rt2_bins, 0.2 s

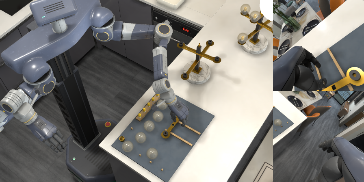R 342 -371 392, 1 0 -100, 99 15 1, 96, tips 15 -12 123, 21 106 124, 4 106 125, -13 107 122, -28 104 102. L 598 151 89, 0 0 -100, -100 -5 0, 17, tips 15 -24 125, 15 -69 126, 7 -43 74, -10 -40 66, -21 -39 60. Base. Camera 1111 -613 1614, -43 41 -80, 76 64 -8

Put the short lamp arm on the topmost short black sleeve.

0 128 128 128 128 128 128 0 128 128 128 128 128 128 128 128 128 128 128 128 128 128 128 128 126 127 128 128 128 209 128 128 128 128 128 128 128 128 128 128 128 128 128 128 128 128 128 128
